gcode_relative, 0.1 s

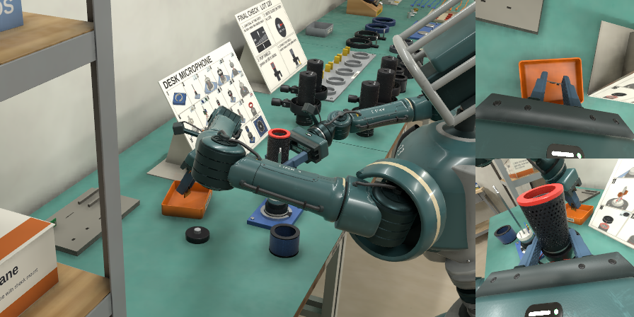R 476 -14 92, 20 95 -25, 98 -20 0, 53. L 602 182 52, 46 14 -88, 28 -96 0, 29. Base. Camera -403 1163 795, 59 -68 -43, -75 -66 3

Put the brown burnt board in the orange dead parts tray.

T1 G91 G1 X0.0 Y0.0 Z0.0 A0.0 B0.0 C0.0 S43.7
T2 G91 G1 X-0.2 Y0.0 Z-4.9 A0.0 B0.0 C0.0 S1.2
